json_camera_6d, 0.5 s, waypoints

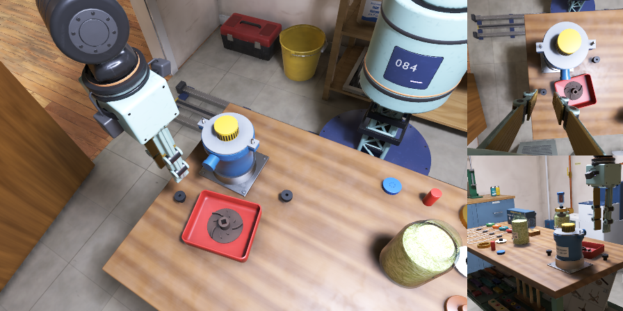R -133 18 642, 13 54 83, 73 51 -45, 44. Camera 1481, -11 -55 -83
{"arm": {"position": [-0.133, 0.018, 0.642], "rotation": [0.666, -0.669, 0.330, 0.734, 0.512, -0.445], "gripper": 0.044}}

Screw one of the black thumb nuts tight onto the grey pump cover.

{"arm": {"position": [-0.137, 0.067, 0.702], "rotation": [0.105, -0.834, 0.541, 0.989, 0.030, -0.146], "gripper": 0.044}}
